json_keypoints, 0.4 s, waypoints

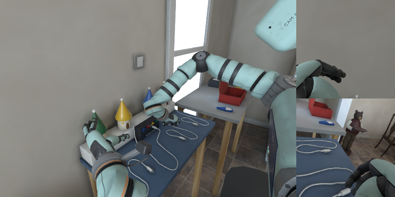R 487 -227 88, 26 -34 -91, -80 -60 0, 12, tips 14 22 90, 14 57 91, 6 36 62. L 478 171 300, 44 -87 -22, -86 -33 -40, 81, tips 13 10 103, 18 -89 104, 3 -89 105. Base. Camera 191 399 533, 53 -76 -39, -83 -56 -3
{"right": {"points": [455.8, -187.1, 197.0, 499.8, -217.7, 88.4, 473.9, -237.3, 88.3], "thumb": [14.3, 21.7, 90.2], "index": [14.3, 57.3, 91.4], "middle": [5.7, 36.3, 61.7]}, "left": {"points": [425.2, 275.5, 326.9, 434.7, 154.5, 280.0, 520.8, 187.4, 320.4], "thumb": [12.7, 10.3, 103.3], "index": [17.8, -89.0, 104.3], "middle": [3.4, -89.5, 105.3]}, "base": [0.0, 0.0, 0.000]}

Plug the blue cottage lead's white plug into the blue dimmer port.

{"right": {"points": [458.2, -186.2, 209.2, 471.3, -239.2, 101.1, 439.2, -237.5, 101.2], "thumb": [13.9, 21.7, 91.1], "index": [14.4, 56.9, 91.4], "middle": [5.7, 36.3, 61.8]}, "left": {"points": [425.0, 274.9, 327.1, 434.5, 153.9, 280.2, 520.5, 186.8, 320.7]}, "base": [0.0, -0.2, 0.000]}
